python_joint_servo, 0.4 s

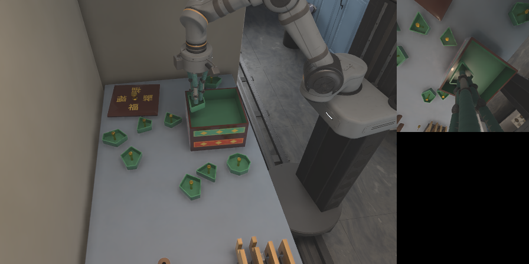R joints -23 52 29 92 -19 69 -21, 542 -125 169, 0 0 -100, -45 -89 0, 12. Torso joints 743. Base. Camera 792 654 856, -22 -65 -73, -95 31 0
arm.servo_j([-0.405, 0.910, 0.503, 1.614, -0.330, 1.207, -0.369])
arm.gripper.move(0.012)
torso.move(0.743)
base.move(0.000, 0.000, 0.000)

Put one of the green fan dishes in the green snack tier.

arm.servo_j([-0.414, 0.923, 0.519, 1.623, -0.319, 1.176, -0.329])
arm.gripper.move(0.009)
